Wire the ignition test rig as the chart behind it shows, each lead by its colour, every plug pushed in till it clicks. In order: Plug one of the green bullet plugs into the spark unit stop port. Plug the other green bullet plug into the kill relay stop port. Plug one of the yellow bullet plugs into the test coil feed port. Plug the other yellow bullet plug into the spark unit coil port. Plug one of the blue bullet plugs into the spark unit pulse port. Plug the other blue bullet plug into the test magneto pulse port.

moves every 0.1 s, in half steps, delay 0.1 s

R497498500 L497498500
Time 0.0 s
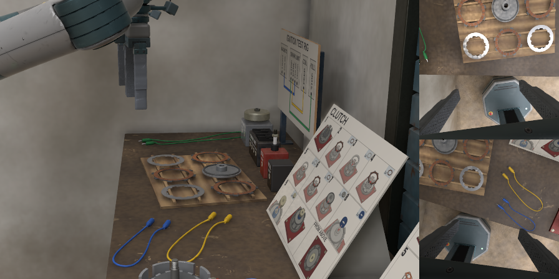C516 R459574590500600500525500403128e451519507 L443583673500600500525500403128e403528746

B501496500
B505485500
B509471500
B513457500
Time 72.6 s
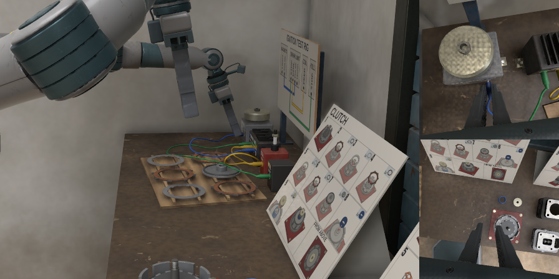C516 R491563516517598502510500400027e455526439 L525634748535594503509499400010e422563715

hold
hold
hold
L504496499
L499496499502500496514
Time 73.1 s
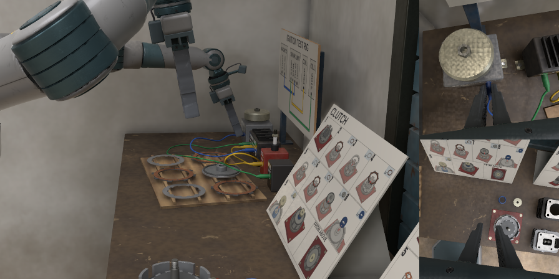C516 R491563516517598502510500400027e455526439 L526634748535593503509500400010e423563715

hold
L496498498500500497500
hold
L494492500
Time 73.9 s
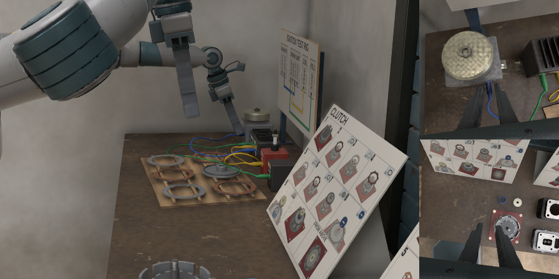C516 R492563516517599501510500400027e454526439 L526631748537593503509500400036e419561718

L444384494
L442398495500500500506
L454424496
L466448495
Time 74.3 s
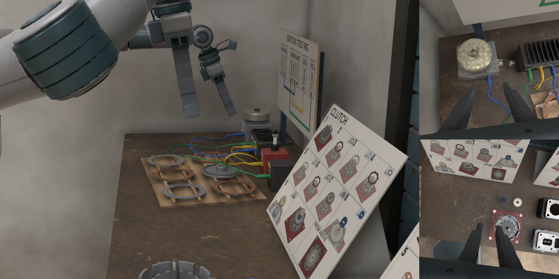C516 R491563516517598502510500400027e454525439 L518613747538593504510500400060e409552725

L480470496
hold
hold
hold
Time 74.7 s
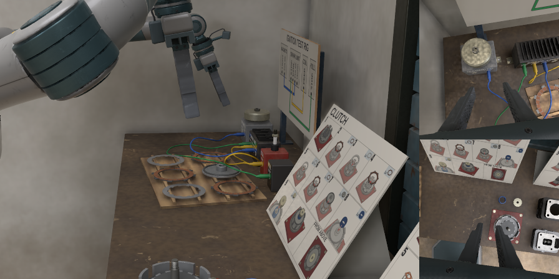C516 R492563516517599502510500400027e454525439 L513607747537593504509500400060e404549727

hold
hold
hold
hold
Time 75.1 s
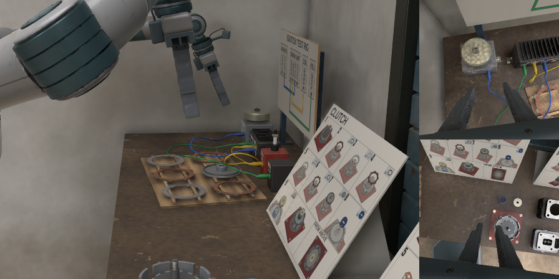C516 R492563516517599501510500400027e455525439 L513607747537593504509500400060e404549727

hold
hold
hold
hold
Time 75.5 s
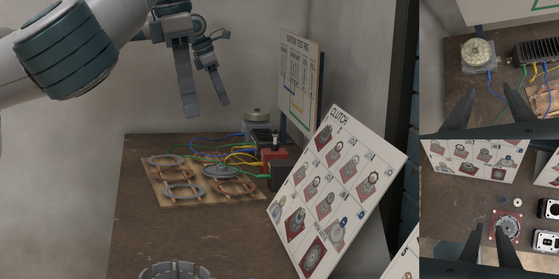C516 R492563516517599501510500400027e454525439 L513607747537593504509500400060e404549727

done
